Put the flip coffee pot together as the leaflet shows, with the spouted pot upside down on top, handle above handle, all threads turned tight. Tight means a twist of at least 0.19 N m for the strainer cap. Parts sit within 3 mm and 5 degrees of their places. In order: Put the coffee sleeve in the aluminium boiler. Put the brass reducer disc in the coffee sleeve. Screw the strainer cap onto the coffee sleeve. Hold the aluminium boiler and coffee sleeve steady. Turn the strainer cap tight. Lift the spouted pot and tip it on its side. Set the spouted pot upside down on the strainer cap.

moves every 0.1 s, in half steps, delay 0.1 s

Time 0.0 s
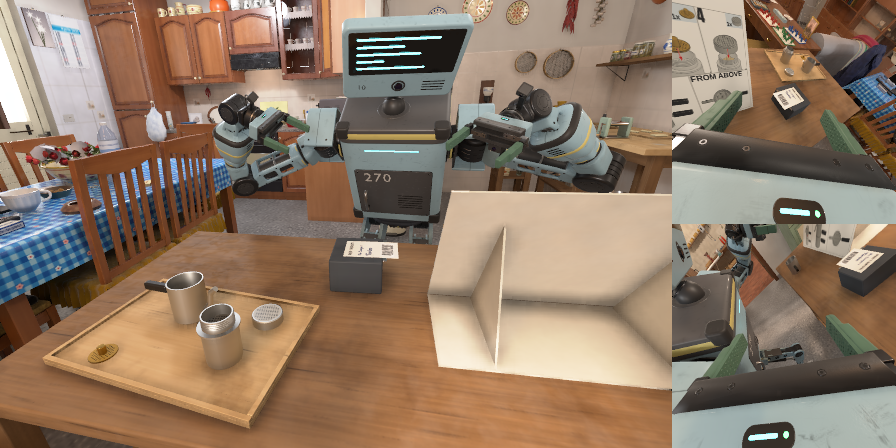C522 R471529488587540473457538418110e409570545 L569530423423538449439481577110e674553466

hold
B501500504
B504500514
B508500528
B511500541
B514501553
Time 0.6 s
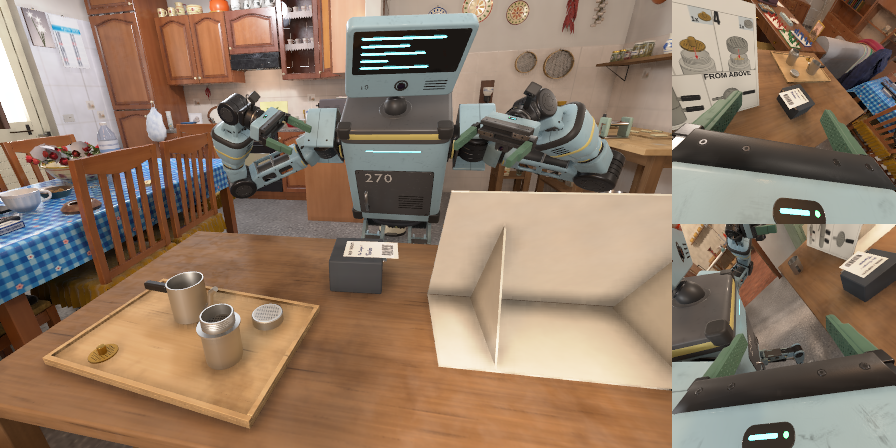C522 R475529479589540479463538415110e409570531 L578530422427538443434481572110e679553473

B517501562
B519501569
B519501573
B519501574
B519501572
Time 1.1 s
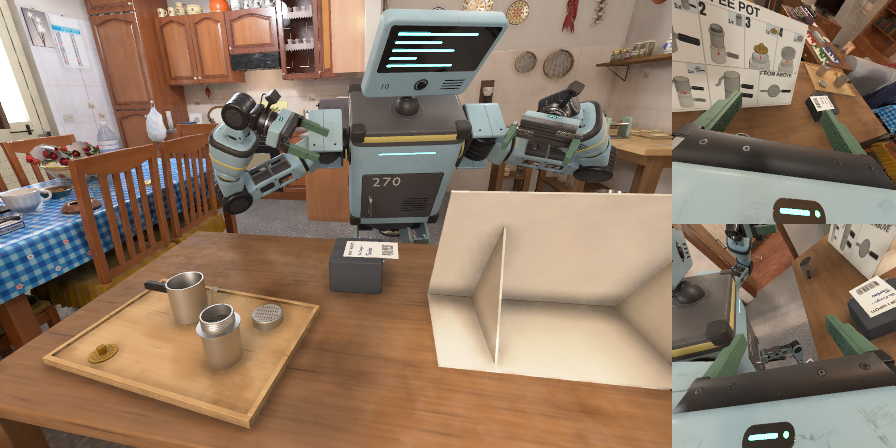C522 R494529452592540503486538409110e418570485 L608530423444538426417481553110e693553498

B518501568
B516501560
B514500551
B511500539
B507500526
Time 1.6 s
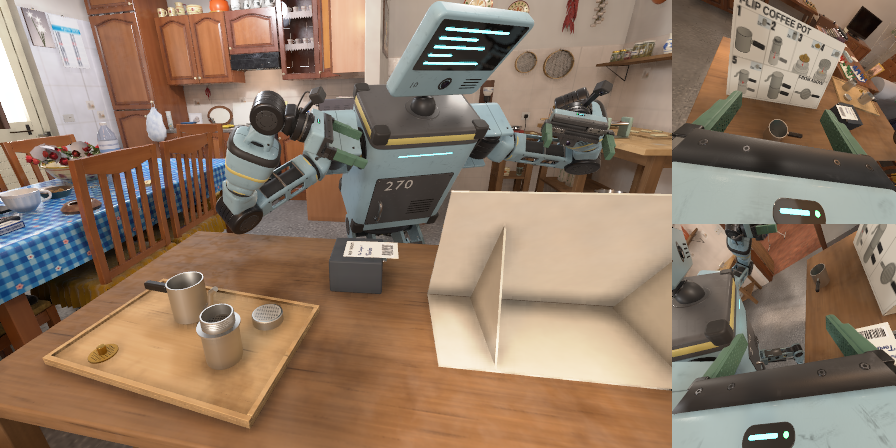C522 R515529433589540523506539408110e433570450 L633530430461538416408481534110e700553521

B503500511
hold
hold
hold
hold
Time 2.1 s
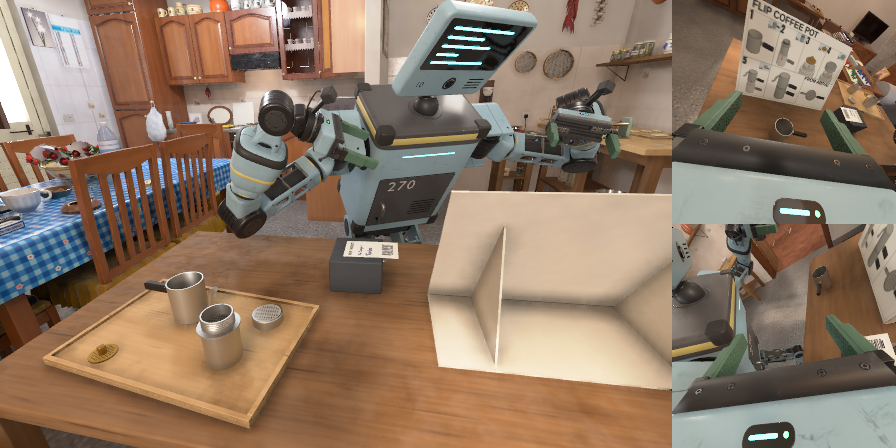C522 R517529432588540524508538408110e435570447 L635530431463538415407481533110e700553523

E499500
E486500
E459500
E425501
E397501
E382502
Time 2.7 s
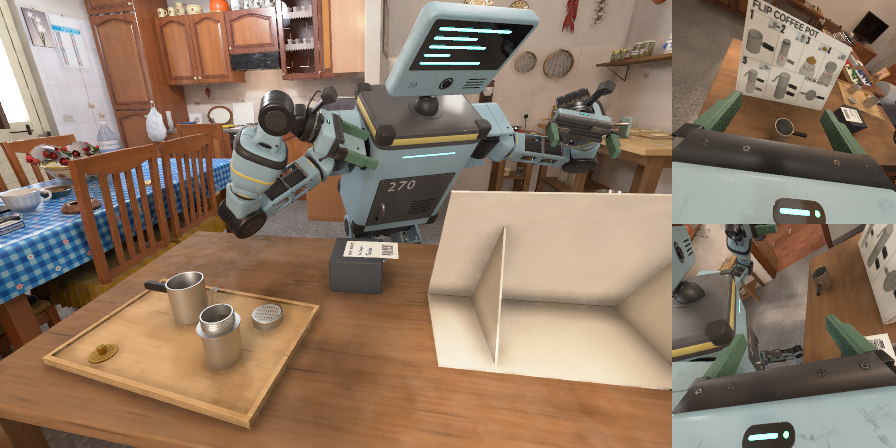C522 R517529432588540524508538408110e435570447 L635530431463538415407481532110e700553523

E386502
E408501
E443500
hold
hold
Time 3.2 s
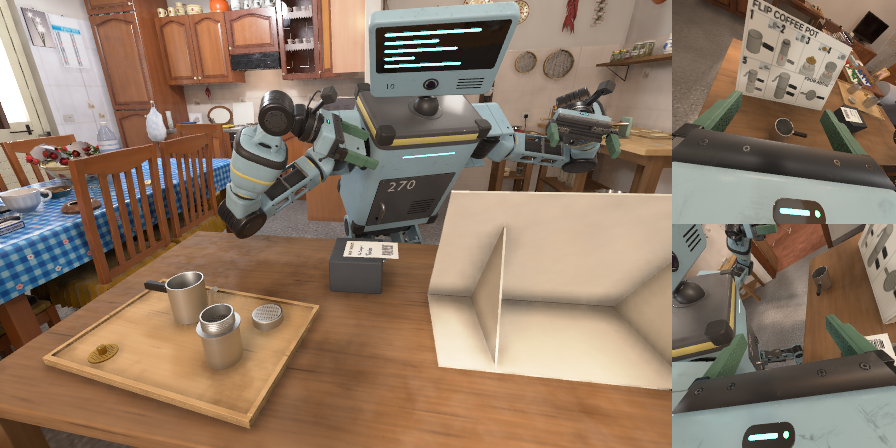C522 R517529432588540524508538408110e435570447 L635530431463538415407481532110e700553523

hold
hold
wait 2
R487508474504510511460
R473516444507522523500
R462524420508534533500
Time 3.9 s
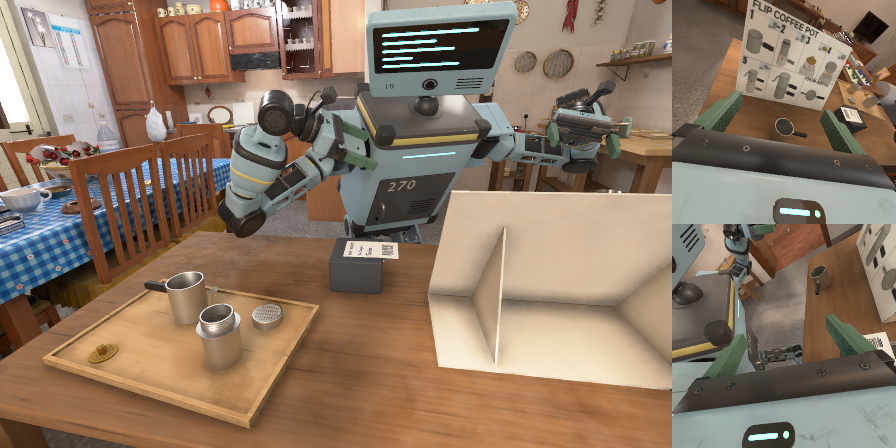C522 R515530428587545520501540408097e432566448 L635530431463538415407481532110e700553523

R455528405511542537500
R449530396510548539500
R445530395507552537500e487444498
R442528393506554533500
R444528393504554532500
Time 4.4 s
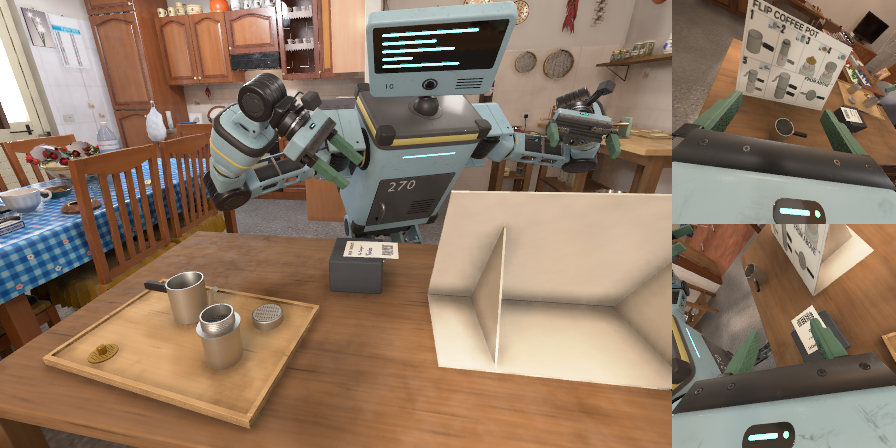C522 R503538402570571492451539422070e427550448 L635531431463538415407481532110e700554523

R445528395502556530500
R445528395499558529500
R443526395497560525500
R441526397492560524500
R432532403488562523500
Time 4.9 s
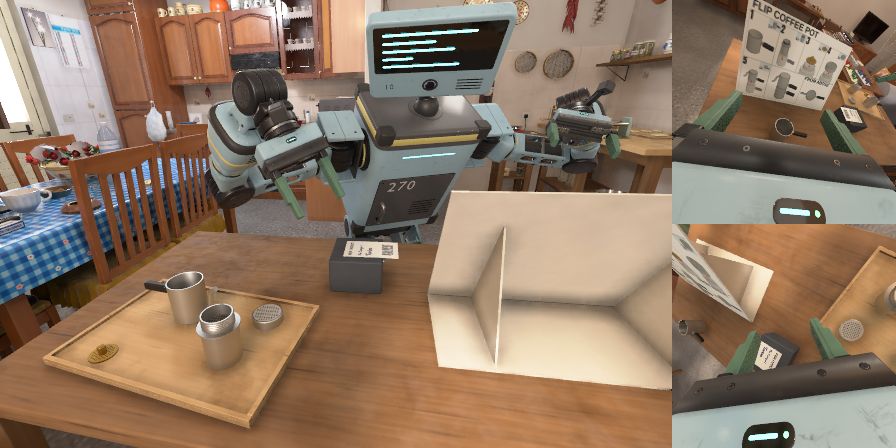C522 R488545373537585463411522460070e433548440 L635530431463538415407481532110e700553523

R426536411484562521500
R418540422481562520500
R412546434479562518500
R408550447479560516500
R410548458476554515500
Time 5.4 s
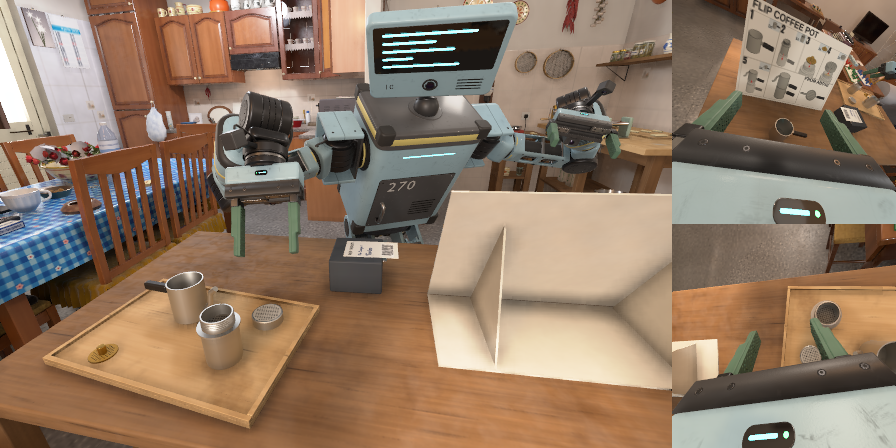C522 R466556351494580441401503514070e433551440 L635530431463538415407481532110e700553523

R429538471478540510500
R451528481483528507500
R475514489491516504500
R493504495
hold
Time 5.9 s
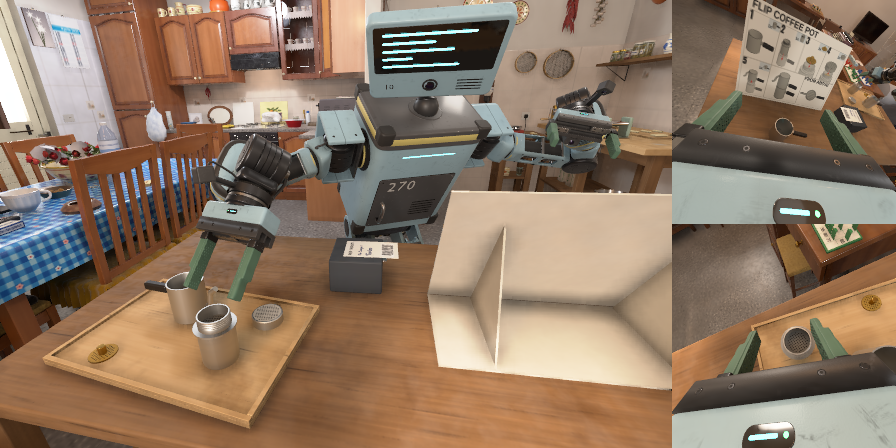C522 R452563345471570435409500541070e432553442 L635530431463538415407481532110e700553523

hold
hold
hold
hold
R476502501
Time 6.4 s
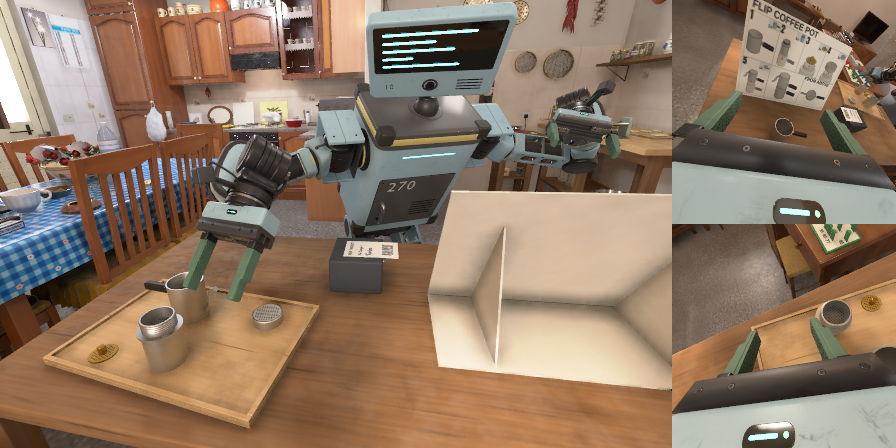C522 R452563345471570435409500541070e432553443 L635530431463538415407481532110e700553523

R450504504
R428504506
R420506505
R432504505
R452502503
